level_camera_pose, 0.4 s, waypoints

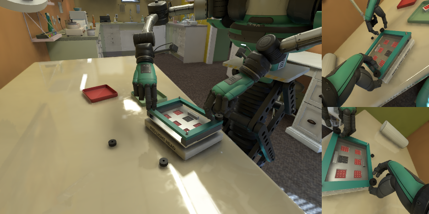R -33 281 549, 0 100 -1, 8 -1 -100, 37, tips 15 21 124, 24 73 125, 6 72 125, -10 40 66, -22 40 59. L 184 281 477, 0 100 1, 98 -1 18, 37, tips 15 -21 124, 24 -72 125, 6 -72 125, -10 -40 66, -21 -40 59. Base. Camera 380, 0 47 88, 100 -1 0
R492570387500600499508499400037t500500500i500500500m500500500r500500500l500500500 L546570369500600501598499518037t500500500i500500500m500500500r500500500l500500500 B500500500

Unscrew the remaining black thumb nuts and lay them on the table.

R491571389500600500504500400037m500499500l501500500 L546571369501600501599499515037
